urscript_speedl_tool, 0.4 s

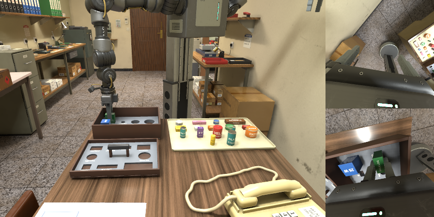R -260 427 958, 0 100 0, -5 0 100, 23. L 817 -78 1254, 0 100 0, -80 0 -60, 110. Base. Camera 489, 0 37 93, 100 0 0

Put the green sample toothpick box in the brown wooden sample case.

speedl(in_tool([0.001, 0.000, 0.002, 0.00, 0.00, 0.00]), a=5) # right
rq_move(176) # right
speedl(in_tool([0.000, 0.000, 0.000, 0.00, 0.00, 0.00]), a=5) # left
rq_move(0) # left
set_base([0.000, 0.000, 0.000])
